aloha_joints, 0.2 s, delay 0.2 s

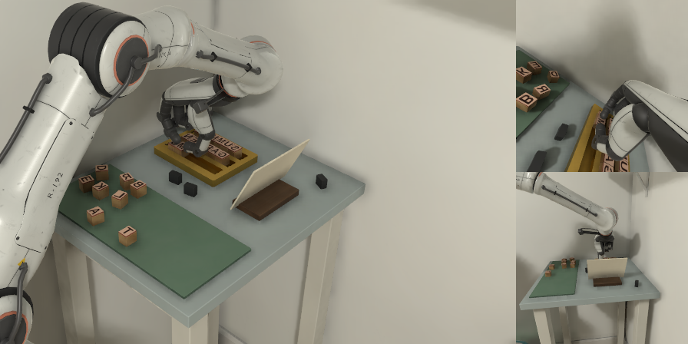R joints 2 39 79 29 75 -125, 709 149 27, 3 13 -99, 21 97 13, 4, tips 25 48 155, 26 83 157, 9 64 89, -14 60 80, -31 60 72. Torso joints 386. Camera -270 -539 769, 74 38 -55, 49 -87 6
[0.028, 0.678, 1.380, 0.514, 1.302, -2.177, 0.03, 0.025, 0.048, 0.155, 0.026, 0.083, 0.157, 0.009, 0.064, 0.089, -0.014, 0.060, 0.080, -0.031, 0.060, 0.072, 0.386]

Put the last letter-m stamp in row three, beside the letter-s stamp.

[0.028, 0.678, 1.380, 0.514, 1.302, -2.177, 0.05, 0.025, 0.045, 0.155, 0.026, 0.084, 0.157, 0.009, 0.064, 0.089, -0.014, 0.061, 0.079, -0.030, 0.059, 0.073, 0.386]
